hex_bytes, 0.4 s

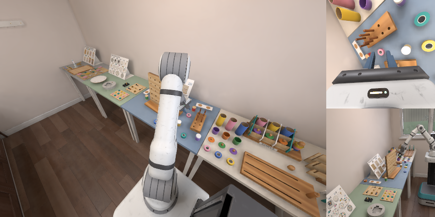R 198 608 645, 48 86 17, -73 51 -46, 32. Base. Head -51 42. Camera 790, 0 67 74, 100 0 0

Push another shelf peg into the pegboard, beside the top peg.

A244A5A7D4457817DEB58800800800800800
